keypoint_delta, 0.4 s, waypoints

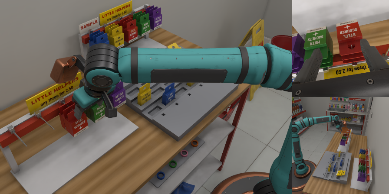R -156 614 615, -30 91 28, -68 0 -73, 69. Camera 854, 1 68 74, 100 -2 0

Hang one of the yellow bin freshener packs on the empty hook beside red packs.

R654527575498497504497497505
